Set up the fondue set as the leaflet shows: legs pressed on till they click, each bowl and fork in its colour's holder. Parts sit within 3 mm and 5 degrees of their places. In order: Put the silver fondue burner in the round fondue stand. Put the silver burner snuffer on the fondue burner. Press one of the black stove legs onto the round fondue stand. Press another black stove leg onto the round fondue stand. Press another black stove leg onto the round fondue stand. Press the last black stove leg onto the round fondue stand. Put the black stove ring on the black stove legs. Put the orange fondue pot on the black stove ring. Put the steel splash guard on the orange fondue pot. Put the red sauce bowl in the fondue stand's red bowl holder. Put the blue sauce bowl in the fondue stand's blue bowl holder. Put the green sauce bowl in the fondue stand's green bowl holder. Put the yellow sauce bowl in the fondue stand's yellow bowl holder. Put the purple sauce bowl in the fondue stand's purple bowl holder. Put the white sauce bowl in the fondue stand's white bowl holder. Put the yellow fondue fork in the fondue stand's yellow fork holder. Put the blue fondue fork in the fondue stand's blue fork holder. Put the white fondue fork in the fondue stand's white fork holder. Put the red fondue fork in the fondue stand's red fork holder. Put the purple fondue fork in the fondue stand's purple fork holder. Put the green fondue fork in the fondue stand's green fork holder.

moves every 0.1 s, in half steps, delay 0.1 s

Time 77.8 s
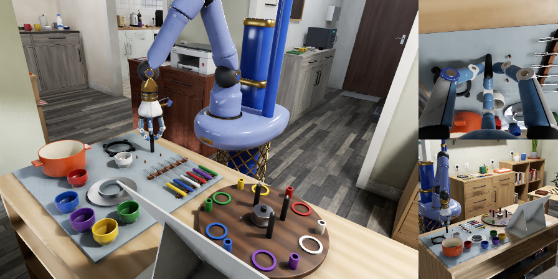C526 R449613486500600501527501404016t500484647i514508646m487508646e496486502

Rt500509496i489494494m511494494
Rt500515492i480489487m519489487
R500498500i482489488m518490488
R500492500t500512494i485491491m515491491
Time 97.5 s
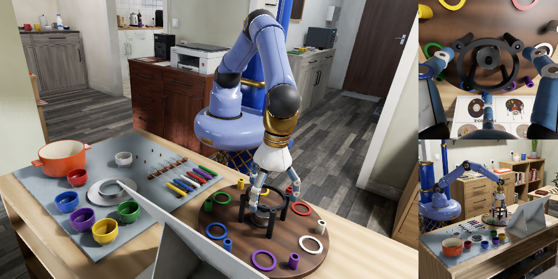C526 R543604391500600500537500407119t500432647i559534647m442533647e538509465

R456452515500506500500t500494499i506504500m493504500
R424464527500508500500t500492500i511506500m489506500
R401480536500510500500t500490501i511506500m489506500
R394492539502510500500t500494501
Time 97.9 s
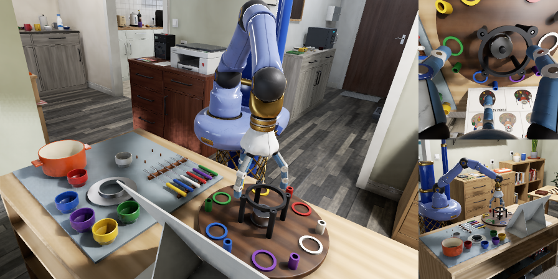C526 R531596395500600499533499406136t500426647i566538647m434538647e534503469

R392498540502512500500t500494500
R391500538502512500500t500496499
R393500537500510500500
R392500540500510500500e466488513
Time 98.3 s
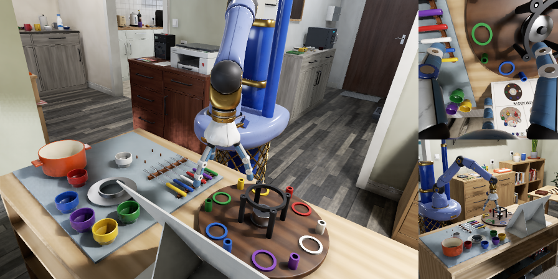C526 R509596403501600499525499403142t500418647i571541647m429541647e525498474

R392500540500510502500e467492511
R391500538502510502500
R391500538502510502500
R392500540500512500500
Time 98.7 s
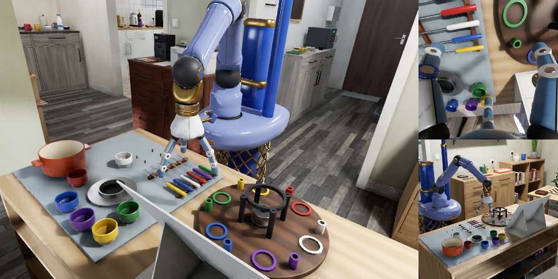C526 R486596411501600500518500402142t500418647i571541647m429541647e517496477

R392500540500512500500
R392500540500512500500
R391500538500510502500
R391500538500510502500
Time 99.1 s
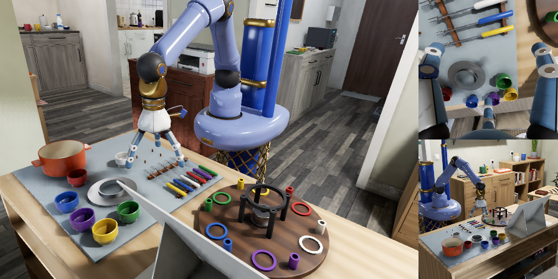C526 R464596419501600500510500401142t500418647i571541647m429541647e507496478

R393500537500510500500
R393500537500512500500
R392500540500512502500e451524498
R392500540500510502500e449528498
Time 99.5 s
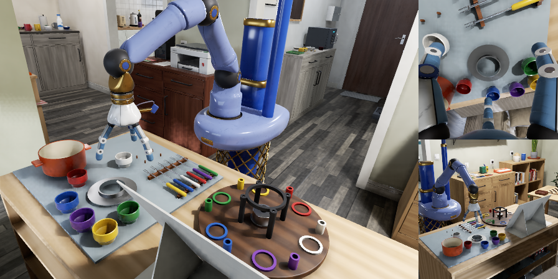C526 R441596427501600500502500400142t500418647i571541647m429541647e496500479

R391500538498510500500e443532501
R392502540498512500500
R392502540500512502500
R391502538500510502500
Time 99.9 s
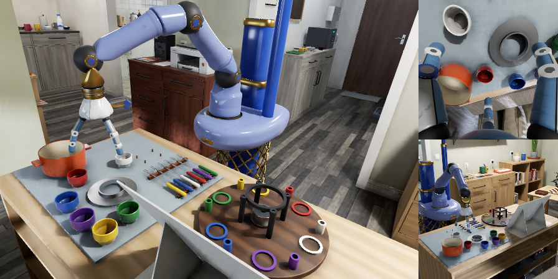C526 R416596436501600500494500400142t500418647i571541647m429541647e480509479

R391502538500510500500
R392502540498510500500
R393504537498512502500
R395508537498512502500
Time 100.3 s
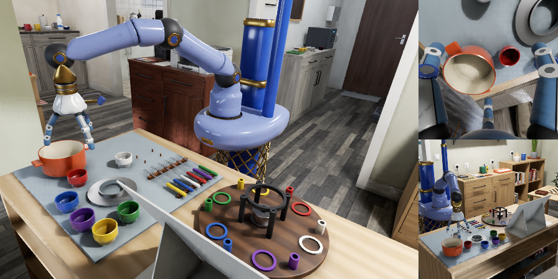C526 R394596444501600500486500401142t500418647i571541647m429541647e464524482

R422524528
R456540517498504502500
R484532503
R496514499500502500500
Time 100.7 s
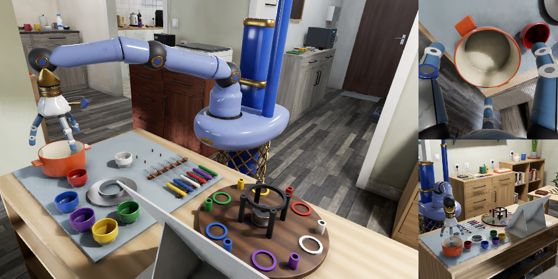C526 R383602449500600500483500401142t500418647i571541647m429541647e455538486

hold
hold
R498518500500500502500
R496536501
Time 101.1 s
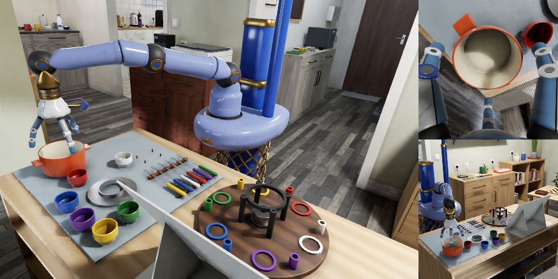C526 R383603448501600500482500402142t500418647i571541647m429541647e454540486

R496538501500498502500
R498526500t500503500i498499500m502499500
R500518500t500505500i496498500m504498500
R500514498t500505500m504498500
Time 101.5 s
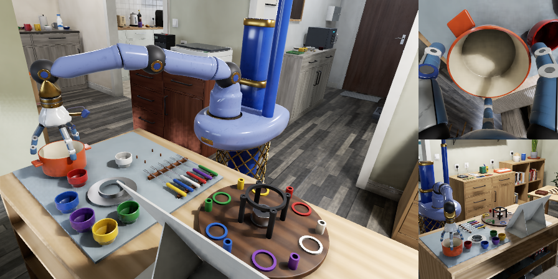C526 R382610449500600500483500401142t500421647i569540647m431540647e454541485

Rt500502501i497498501m503498501
Rt500507503i489494504m511494504
Rt500514504i481489505m519489505
Rt500524504i468482505m530482504
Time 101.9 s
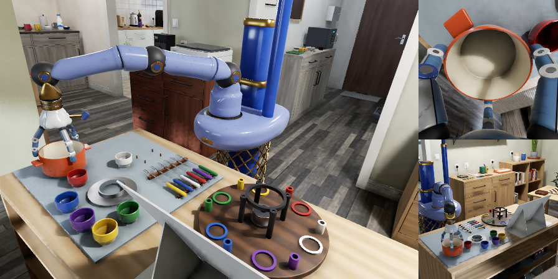C526 R382611448500600500483500401136t500423648i566538648m435537648e454542485

Rt500528503i464479503m535480502
R500496502i463478503m535480502
R500490500m535479502
R500480500
R500468500
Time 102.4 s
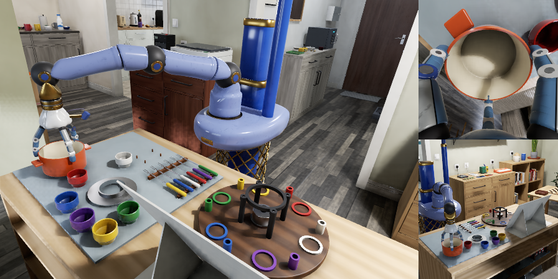C526 R382611448500600500483500401133t500426648i565538648m437537649e454541485

R500462500
R500458500
R500470502
hold
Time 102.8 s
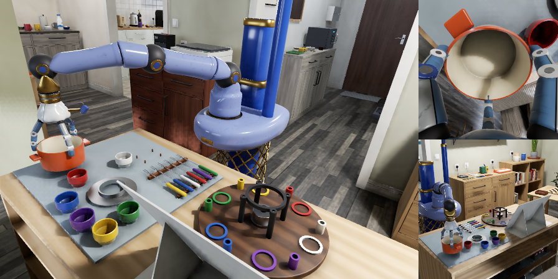C526 R382603448499600500483500401133t500426648i565538648m437537649e454540486

hold
R502496500
hold
R502490500i464477503
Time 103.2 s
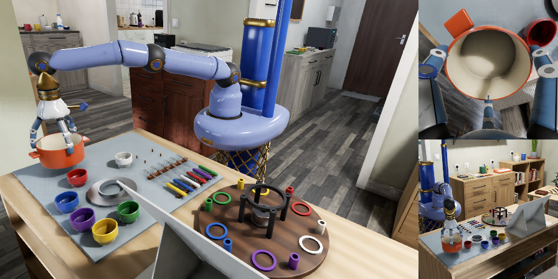C526 R382603448500600500483500401133t500426648i565538648m437537649e454540486

R504470499498494500500
R510444498498488500500
R529422490500480500500
R549416482500474500500
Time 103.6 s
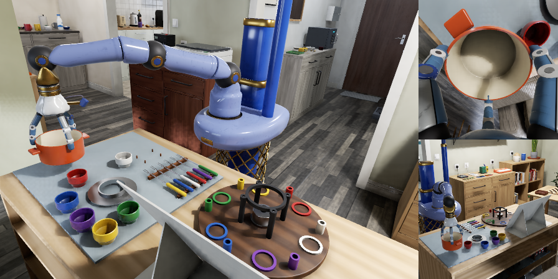C526 R383598448499600499487499401133t500425648i565538648m437537649e455537486

R574424473500472500500
R590440470500472500500
R599460466502472500500e582414482
R603472465502472500500
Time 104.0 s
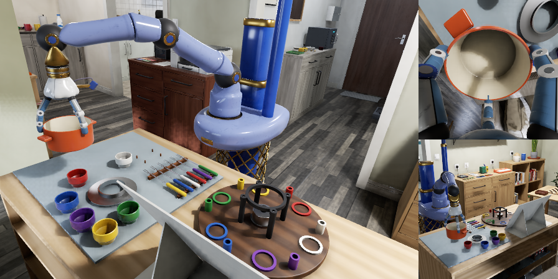C526 R396584443499600499506499400133t500425648i565538648m437537649e467517484

R607482463502472500500
R605488463502472500500t500527503i465476503
R607494463500472498500
R605494463500472498500
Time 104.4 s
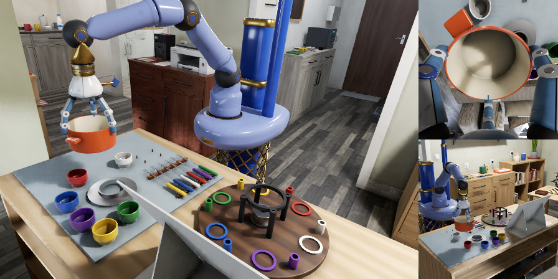C526 R418581436499600499526500403133t500425648i565538648m437537649e483503483

R605494465502472498500
R607494463502472500500
R607494463500472500500
R605494463500472498500
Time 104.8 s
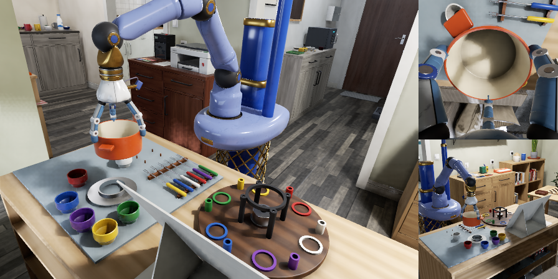C526 R439581428499600500545500411133t500425648i565538648m437537649e495496484

R605494463500472498500
R605496463500472498500
R605496465500472500500
R605494463502472500500
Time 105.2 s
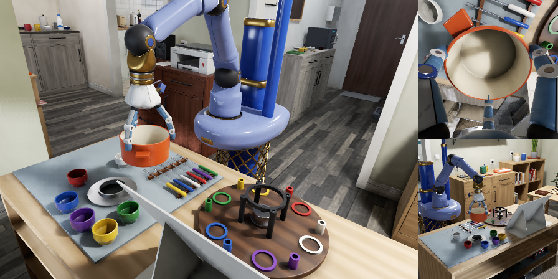C526 R461581420499600499562500422133t500425648i565538648m437537649e504492485

R607494463502472498500m533478502e541498492
R605496463500474498500
R605496463500472498500
R603494463500472500500
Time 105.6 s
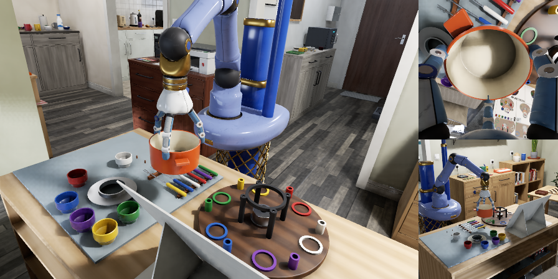C526 R483581412499600499576500435133t500425648i565538648m437537649e512491483

R605496463500472500500
R605496465498472498500
R605496465500472498500
R605494463500474498500
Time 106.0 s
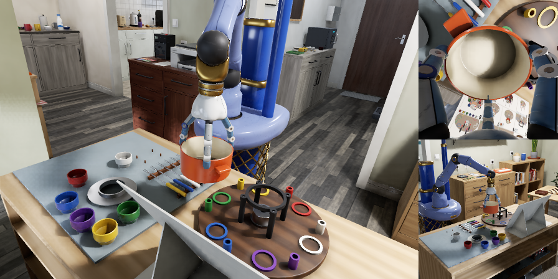C526 R505581404499600499588500452133t500425648i565537648m437536649e518493481

R605496463500472500500
R605498463498472500500
R603496465498472498500
R595498467500476498500
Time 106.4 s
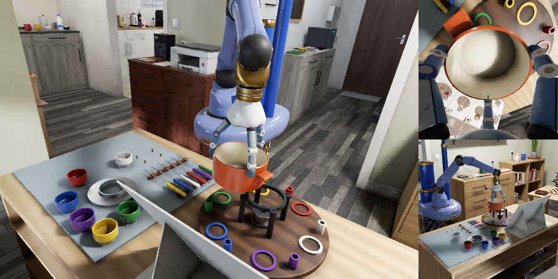C526 R527581396499600499596501471133t500425648i565537648m437536649e525497475

R571506476500482498500
R544514485500488498500
R519508494i466476502
hold
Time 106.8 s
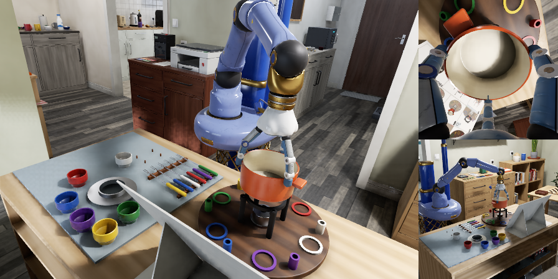C526 R543583391500600500599500485133t500425648i565537648m437536649e530503469

R498496500498500500500
hold
hold
R500506502500498500500
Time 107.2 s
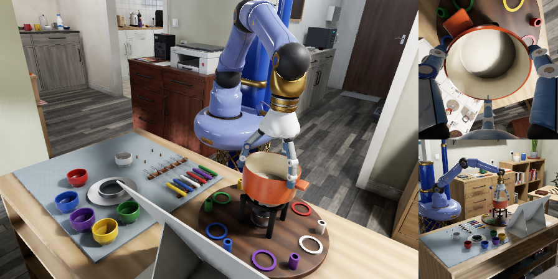C526 R543583391500600499599500485133t500425648i565537648m437536649e530503469

R501516504
R499518504502498500500
R498514502
R500512502
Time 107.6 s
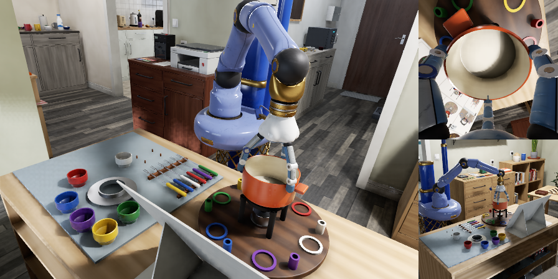C526 R543586391500600499599500487133t500425648i565537648m437536649e530503469

R500512502t500528503i467476502
R500508502
hold
hold
